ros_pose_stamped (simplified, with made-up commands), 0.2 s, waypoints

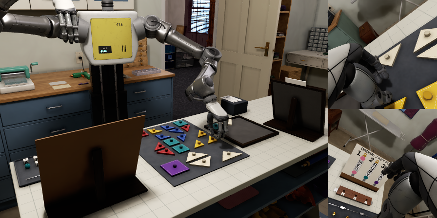R 531 -239 1318, 0 0 -100, 100 0 0, 104, tips 9 -10 133, 25 112 135, 7 113 135, -11 113 131. L 679 324 882, -1 1 -100, -97 -23 0, 24, tips 15 -30 134, 26 -71 136, 7 -70 135, -11 -43 71. Base. Camera 1603 -327 1423, -86 37 -35, 39 92 0
right_pose: {position: {x: 0.5312, y: -0.2389, z: 1.3180}, orientation: {x: -0.707, y: -0.707, z: 0.001, w: 0.000}}
right_gripper: {position: 0.1037}
right_thumb: {thumb_x: 0.0088, thumb_y: -0.0100, thumb_z: 0.1331}
right_index: {index_x: 0.0249, index_y: 0.1122, index_z: 0.1349}
right_middle: {middle_x: 0.0065, middle_y: 0.1127, middle_z: 0.1353}
right_ring: {ring_x: -0.0114, ring_y: 0.1131, ring_z: 0.1313}
left_pose: {position: {x: 0.6789, y: 0.3239, z: 0.8824}, orientation: {x: -0.785, y: 0.619, z: 0.006, w: 0.003}}
left_gripper: {position: 0.0244}
left_thumb: {thumb_x: 0.0152, thumb_y: -0.0302, thumb_z: 0.1344}
left_index: {index_x: 0.0259, index_y: -0.0710, index_z: 0.1357}
left_middle: {middle_x: 0.0072, middle_y: -0.0705, middle_z: 0.1350}
left_ring: {ring_x: -0.0108, ring_y: -0.0435, ring_z: 0.0714}
base: {forward: 0.0000, left: 0.0000, turn_left: 0.000}

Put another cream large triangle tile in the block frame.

right_pose: {position: {x: 0.5313, y: -0.2391, z: 1.3180}, orientation: {x: -0.707, y: -0.707, z: 0.000, w: 0.001}}
left_pose: {position: {x: 0.7224, y: 0.2770, z: 0.8822}, orientation: {x: -0.713, y: 0.701, z: 0.000, w: 0.002}}
left_gripper: {position: 0.0246}
left_thumb: {thumb_x: 0.0153, thumb_y: -0.0298, thumb_z: 0.1346}
left_index: {index_x: 0.0259, index_y: -0.0709, index_z: 0.1358}
left_middle: {middle_x: 0.0072, middle_y: -0.0704, middle_z: 0.1350}
left_ring: {ring_x: -0.0108, ring_y: -0.0435, ring_z: 0.0715}
